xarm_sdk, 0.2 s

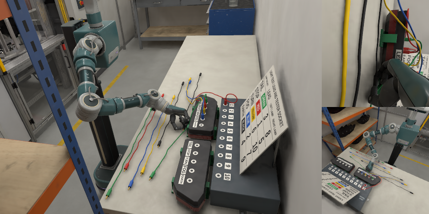R 555 -256 2, 46 -59 -66, 80 61 1, 10, tips 17 29 106, 18 64 107, 6 43 75, -10 40 66, -22 39 59. Base. Camera 777 -1197 788, -28 79 -55, 96 27 -10
arm.set_servo_cartesian([555.2, -256.3, 2.0, 179.3, 48.7, 126.8])
arm.set_gripper_position(89)
arm.move_thumb(16.9, 28.7, 106.1)
arm.move_index(17.7, 64.4, 107.5)
arm.move_middle(6.0, 43.2, 74.8)
arm.move_ring(-10.1, 39.9, 66.0)
arm.move_little(-21.8, 39.3, 59.1)
base.move(0.0, 0.0, 0.0)

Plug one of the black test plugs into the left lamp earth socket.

arm.set_servo_cartesian([558.1, -257.9, -0.5, 180.2, 48.6, 126.5])
arm.set_gripper_position(51)
arm.move_thumb(16.9, 33.8, 106.1)
arm.move_index(17.7, 60.4, 107.5)
arm.move_middle(6.0, 43.4, 74.9)
arm.move_ring(-10.1, 39.9, 66.1)
arm.move_little(-21.6, 39.3, 59.2)
